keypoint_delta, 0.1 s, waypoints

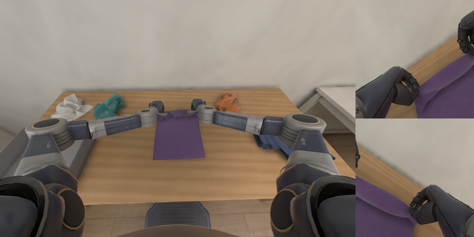R 100 569 516, -10 94 33, -1 -33 94, 2, tips 16 41 123, 21 58 126, 4 58 126, -12 52 122, -27 54 109. L -100 564 496, 10 94 33, -2 33 -94, 0, tips 16 -44 122, 21 -60 125, 4 -58 125, -12 -53 122, -28 -55 109. Base. Head 0 52. Camera 1426, 0 79 62, 100 0 0

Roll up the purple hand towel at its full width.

R501530442498478554498474542t501511496i499489496m501494498r500500500l500500500 L500532444500480550500472546t501492497i499511497m500505498r500499500l500500500 B500500500 E501500
